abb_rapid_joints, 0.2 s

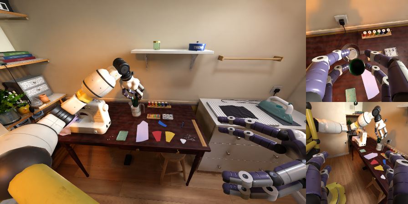R joints 33 34 -6 136 -77 80 -107, 462 -114 1126, 5 95 -32, 100 -4 4, 202, tips 29 -117 235, 29 116 235, -29 116 235, -29 -116 235. L joints 68 48 -42 97 -125 100 -49, 867 520 1008, 49 8 -87, 17 -98 1, 51, tips 29 38 234, 29 -38 235, -29 -41 235, -29 41 235. Torso joints 558. Camera 154 36 1446, 79 34 -52, 39 -92 0
T_ROB_R: MoveAbsJ [33.1,33.8,-5.6,136.3,-76.9,79.8,-106.8], vmax, fine, tool0;
T_ROB_R: g_MoveTo 201.7;
T_ROB_R: Set_thumb [29.5,-116.6,234.6];
T_ROB_R: Set_index [29.5,116.4,234.7];
T_ROB_R: Set_middle [-29.5,116.4,234.7];
T_ROB_R: Set_ring [-29.5,-116.4,234.7];
T_ROB_L: MoveAbsJ [67.7,48.2,-42.3,96.7,-124.8,99.6,-49.1], vmax, fine, tool0;
T_ROB_L: g_MoveTo 51.0;
T_ROB_L: Set_thumb [29.5,38.4,234.2];
T_ROB_L: Set_index [29.5,-38.2,234.6];
T_ROB_L: Set_middle [-29.5,-41.1,234.7];
T_ROB_L: Set_ring [-29.5,41.1,234.8];
Set_torso [557.9];

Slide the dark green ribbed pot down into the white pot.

T_ROB_R: MoveAbsJ [33.2,33.7,-5.6,136.2,-76.8,79.9,-106.8], vmax, fine, tool0;
T_ROB_L: MoveAbsJ [67.6,49.8,-42.2,96.1,-125.1,99.1,-49.5], vmax, fine, tool0;
T_ROB_L: g_MoveTo 51.5;
T_ROB_L: Set_thumb [29.5,38.3,234.6];
T_ROB_L: Set_index [29.5,-38.5,234.7];
T_ROB_L: Set_middle [-29.5,-20.1,229.7];
T_ROB_L: Set_ring [-29.5,19.1,228.8];
